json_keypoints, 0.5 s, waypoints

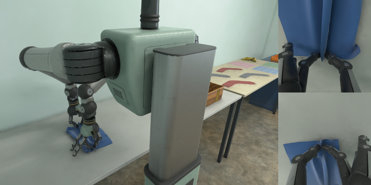R 316 148 19, 0 4 -100, 10 99 4, 0, tips 0 -19 144, 23 92 138, 0 -1 146, -23 92 137. L 555 121 18, -1 -5 -100, 11 99 -5, 0, tips 0 8 144, 23 -89 140, 0 -9 146, -23 -87 141. Base. Camera -447 450 684, 71 -58 -41, -63 -78 2
{"right": {"points": [316.6, 142.8, 139.1, 315.3, 137.9, 18.8, 317.3, 157.8, 19.6], "thumb": [0.0, -18.7, 144.4], "index": [23.0, 92.0, 137.8], "middle": [0.0, -1.1, 145.8], "ring": [-23.0, 92.2, 137.0]}, "left": {"points": [556.2, 126.5, 137.8, 556.0, 131.0, 17.5, 553.8, 111.2, 18.4], "thumb": [0.0, 7.9, 144.5], "index": [23.0, -88.6, 140.2], "middle": [0.0, -9.1, 146.2], "ring": [-23.0, -87.4, 140.9]}, "base": [0.0, 0.0, 0.000]}

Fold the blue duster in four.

{"right": {"points": [315.7, 137.4, 145.1, 313.7, 127.7, 24.4, 317.0, 159.3, 26.0], "thumb": [0.0, -13.6, 144.9], "index": [23.0, 102.0, 129.7], "middle": [0.0, 16.1, 146.9], "ring": [-23.0, 101.6, 129.8]}, "left": {"points": [554.9, 126.2, 133.7, 554.4, 130.6, 13.4, 552.2, 110.7, 14.4], "thumb": [0.0, -16.8, 130.7], "index": [23.0, -87.1, 140.6], "middle": [0.0, 27.6, 122.6], "ring": [-23.0, -84.4, 142.3]}, "base": [0.1, 0.0, 0.000]}
